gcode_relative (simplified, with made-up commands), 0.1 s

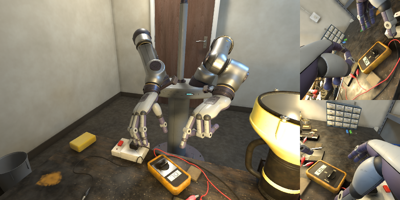R 775 -46 110, 29 33 -90, 86 -50 10, 98, tips 16 -6 137, 28 108 138, 5 109 138, -17 109 134. L 794 107 118, 31 1 -95, -71 67 -22, 0, tips 36 -86 104, 29 -124 133, 5 -27 84, -11 -25 77. Camera 1228 47 444, -89 -21 -40, -22 98 -2

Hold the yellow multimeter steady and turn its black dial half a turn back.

T1 G91 G1 X5.5 Y4.5 Z-9.8 A0.9 B-0.3 C-1.0 S98.0
T2 G91 G1 X4.0 Y-2.5 Z-5.9 A0.3 B-1.0 C-1.5 S0.0
